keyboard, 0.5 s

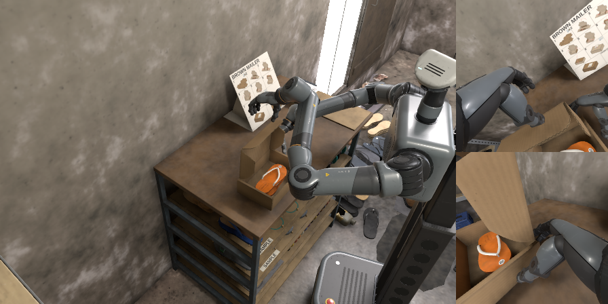R 197 1197 1279, -5 70 -71, -100 0 7, 84, tips 17 -3 124, 28 97 125, 6 97 124, -17 97 121. L 144 950 1246, -11 99 8, 79 13 -60, 62, tips 17 -8 124, 27 -86 125, 6 -86 125, -16 -86 121. Base. Camera 1249, 0 68 73, 100 0 0

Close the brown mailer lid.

-
